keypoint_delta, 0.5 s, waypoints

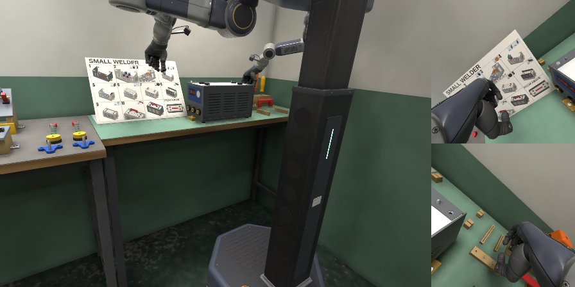R 203 151 1426, 0 100 0, -62 0 78, 9, tips 18 29 106, 18 64 108, 7 43 74, -10 40 66, -21 39 59. L -238 67 1061, 0 100 0, 56 0 -83, 16, tips 17 -25 106, 17 -69 107, 7 -43 74, -10 -41 66, -21 -39 60. Base. Camera 1104, 2 34 94, 100 -5 0

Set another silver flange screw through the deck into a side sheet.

R501606501498500503504499496t500500500i501500500m500500500r500500500l500500500 L498501500503499496498499503t500500500i500500500m500500500r500500499l500500500
